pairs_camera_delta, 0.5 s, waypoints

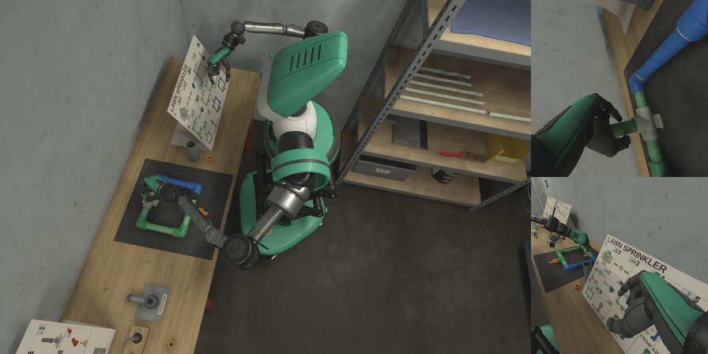R -195 -412 1382, 5 82 58, -93 25 -27, 29, tips 15 16 124, 15 77 126, 6 44 74, -10 40 66, -22 39 59. L -472 69 1287, -72 49 50, 31 86 -40, 17, tips 15 -25 125, 15 -70 125, 7 -44 64, -10 -43 57, -22 -41 51. Base. Camera 1305, 7 -42 -90

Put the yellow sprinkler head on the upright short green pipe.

R: position x=-4 y=-11 z=+1 grip=+1 thumb thumb_x=+0 thumb_y=+0 thumb_z=+0 index index_x=+0 index_y=+1 index_z=+0 middle middle_x=-1 middle_y=+0 middle_z=+0 ring ring_x=+0 ring_y=+0 ring_z=+0 little little_x=+0 little_y=+0 little_z=+0 | L: position x=+7 y=-6 z=-8 grip=+6 thumb thumb_x=+0 thumb_y=+5 thumb_z=+0 index index_x=+0 index_y=-3 index_z=+0 middle middle_x=-1 middle_y=+1 middle_z=+9 ring ring_x=+0 ring_y=+2 ring_z=+8 little little_x=+1 little_y=+2 little_z=+7 | base forward=+0 left=+0 turn_left=+0.0
